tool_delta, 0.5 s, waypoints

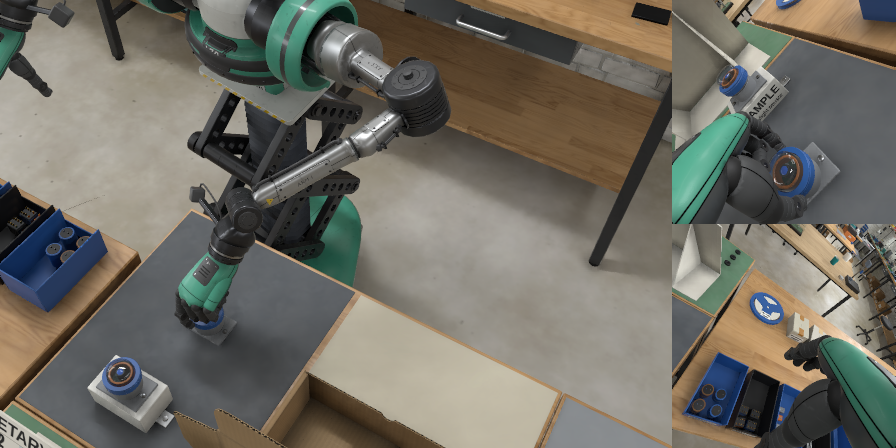R -508 800 863, 0 100 0, -63 0 -78, 96, tips 15 -12 123, 21 106 124, 4 106 125, -13 107 122, -28 104 102. L -227 1092 672, 1 100 -1, 70 -1 72, 34, tips 15 -12 124, 15 -80 125, 6 -44 67, -10 -41 59, -21 -40 54. Base. Camera 2017, 0 78 62, 100 0 0

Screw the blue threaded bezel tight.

R500500500 L499501500500501587485t501482498i502518497m500499496r499498497l500499498 B500500500
